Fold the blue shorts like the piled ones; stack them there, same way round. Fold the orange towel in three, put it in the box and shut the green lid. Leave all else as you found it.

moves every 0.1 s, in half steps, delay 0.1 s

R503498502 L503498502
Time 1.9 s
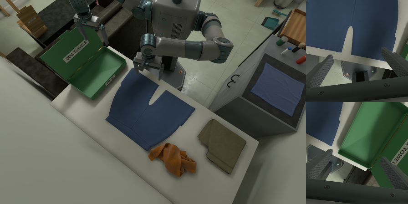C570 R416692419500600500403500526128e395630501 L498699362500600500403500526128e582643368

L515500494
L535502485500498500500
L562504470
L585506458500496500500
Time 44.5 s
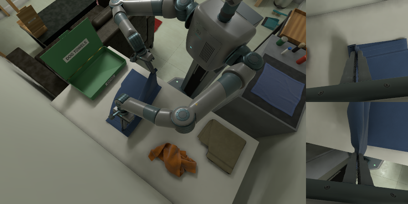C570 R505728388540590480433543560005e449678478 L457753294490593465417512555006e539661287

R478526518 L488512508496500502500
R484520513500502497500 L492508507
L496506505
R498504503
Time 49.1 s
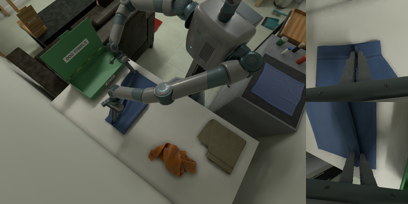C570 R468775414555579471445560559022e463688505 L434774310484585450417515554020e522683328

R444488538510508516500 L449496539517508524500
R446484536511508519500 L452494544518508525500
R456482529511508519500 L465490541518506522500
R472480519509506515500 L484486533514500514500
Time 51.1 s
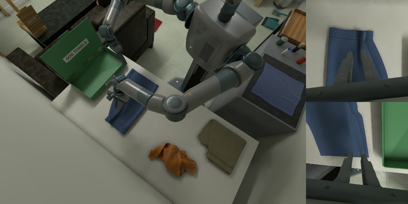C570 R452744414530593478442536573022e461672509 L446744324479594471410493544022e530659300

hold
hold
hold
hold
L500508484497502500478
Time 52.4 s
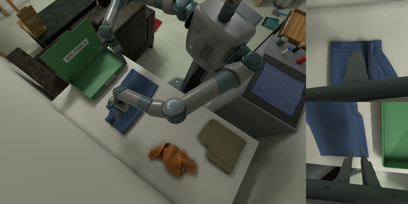C570 R452744414531593478442536573022e461672509 L442759309476590465415498553000e531666299

L491574480490510503500
L486572492
L478564503498504503500
L459544519501502508500
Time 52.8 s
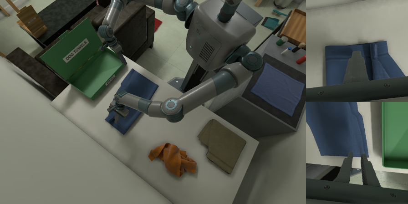C570 R452744414531593478442536573022e461672509 L440771306473588462418500558000e531674302

L444524535503504515500
L431508548505504519500
L424500554507504521500
L428498552505504519500
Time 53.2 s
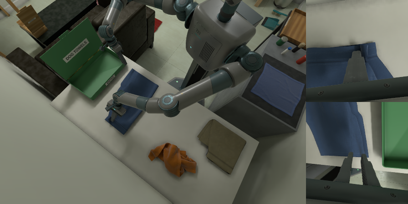C570 R452744414531593478442536573022e461672509 L430776312466587464419493559000e528681311

L437492550505504519500
L462474544
L488452541
L505432535502500501500
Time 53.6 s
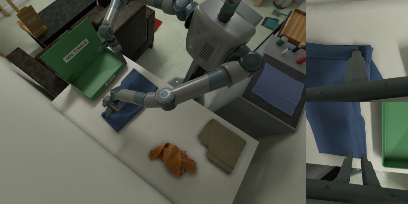C570 R452744414531593478442536573022e461672509 L420774320458584467421485560000e525684320

L516424531504496495500
L526426526506492492500
L534430522507488488500
R503498500 L546434519508488486500
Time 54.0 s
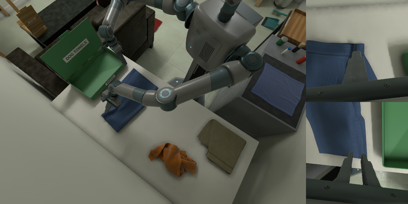C570 R452744414531593478442536573022e461672509 L423762325461586468420485558000e524676317

L557436515508486486500
L568440511508486486500
L575442506510486485500
L578448501508488486500
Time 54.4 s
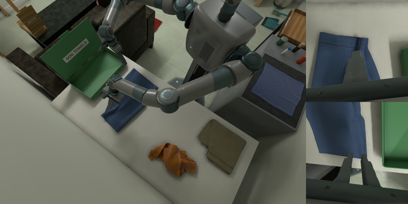C570 R452744414531593478442536573022e461672509 L431752328470590469415489551000e525667312

L578454498508488486500
L568464498507490488500
L554472497505492491500
L535484497
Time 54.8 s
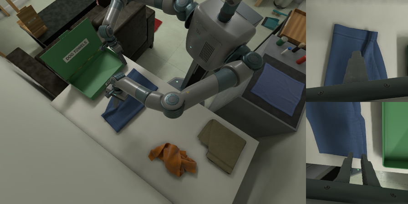C570 R452744414531593478442536573022e461672509 L443745327478593471411492545000e528661304

hold
hold
L506496499
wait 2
R498498486503508500540 L524498499503492500540
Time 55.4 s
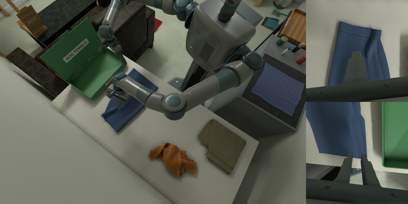C570 R452744414531593478442536573022e461672509 L446744327480594472410494543000e529659301

R495498471506518499540 L545500498507482501540
R489500453508530499540 L570500499512472502540
R486500440511538499500 L585502499514466501527
R484502436513542500500 L590502500517462501500
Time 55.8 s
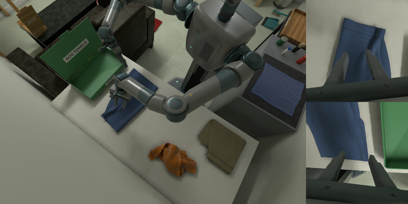C570 R451744411529593478448535578064e459673506 L451744327482595473407492536046e532659298

R486502438513544500500 L588504501517460501500
R486504440513546500500 L580504505517458501500
R486506443513546500500 L575506509518458499500
R487508446513546500500 L569508509518458499500
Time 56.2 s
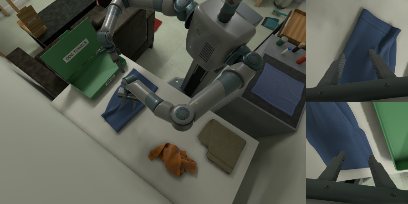C570 R448745400525594479469529591064e455676497 L465745327486597479402489513064e538660288

R488508447513544500500 L565510508518460499500
R490510448513544500500 L557512509517460501500
R492510453511544499500 L551512510517460501500
R492512455511546499500e484506446 L547514512517458501500
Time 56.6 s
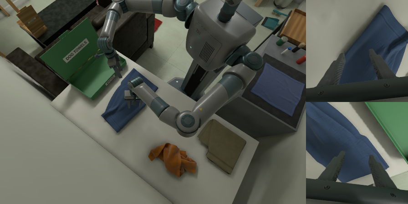C570 R446746391520596480494521598064e452678488 L476746329490598486401488489064e544663282

R491514460513546500500 L541514512517458501500
R493516461513546500500 L537516514517458501500
R496518463513544500500 L533520513517460501500
R498518468513544500500 L527520514517460501500
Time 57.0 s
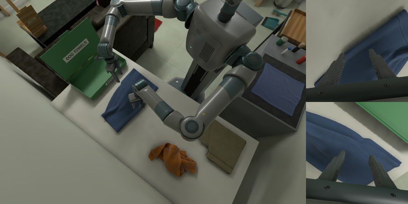C570 R444749384516597483520514597064e450680480 L482749331492599493407490465064e549667278

R499520469513544500500 L522520515517460501500
R498522473514546498500 L519522515517460501500
R500524474513546500500 L516524518517458501500
R500526477513546500500 L513526518517458501500
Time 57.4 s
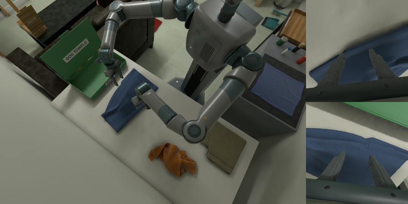C570 R443753379513598486544507589064e448682472 L486753333492600501418494443064e553673275

R505528478511542499500 L509530517516462502500
R508540481508530499500 L502542517512474502500
R514554483 L496554515506486502500
R514558488 L490558513
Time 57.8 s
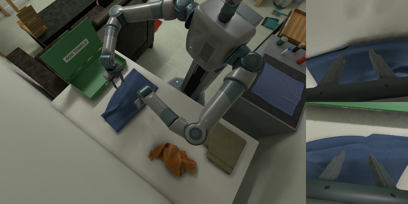C570 R443758375511599490564500576064e448685466 L487758336490599508432499427064e556679274

R515552491 L490552510
R509532495 L492534507
hold
hold
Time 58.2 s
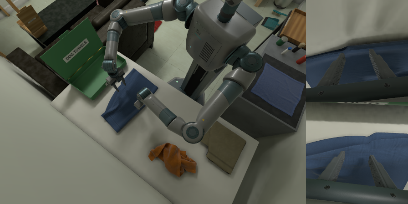C570 R445767374511599491566500575064e449689464 L485767338490599509434500425064e555685277

L503498500
hold
hold
R502518501 L499518502
R502538504500502500500 L496538505500502500500
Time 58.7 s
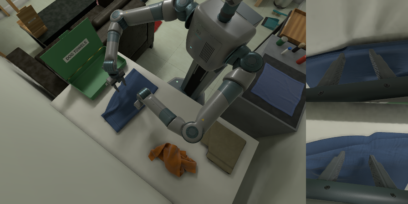C570 R445768374511599491566500575064e449690464 L485768338490599509434500425064e555686277

R503548505 L496548505
R502544504 L498544503
R502532501 L502534501
R503522500 L503524500
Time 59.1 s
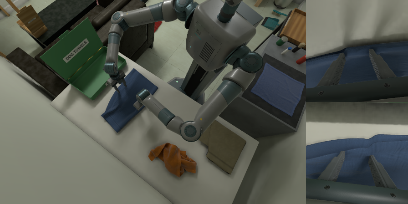C570 R445774374511599491567500574064e450693464 L484774339490599509433500426064e555689279

R503512500 L503512500
hold
hold
hold
